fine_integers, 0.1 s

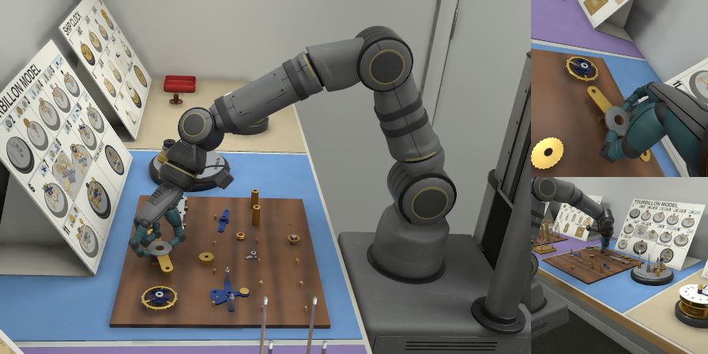R 518 105 878, -9 13 -99, 83 56 0, 21, tips 14 16 91, 14 62 92, 5 37 53. Base. Camera 426 936 1477, -8 -88 -47, -100 6 6
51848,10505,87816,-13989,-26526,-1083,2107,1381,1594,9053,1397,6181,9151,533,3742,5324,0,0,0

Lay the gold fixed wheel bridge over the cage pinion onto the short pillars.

51815,10117,90983,-14342,-26353,-1104,619,1366,1938,8951,1418,5728,9016,533,3762,5279,-5,-5,0
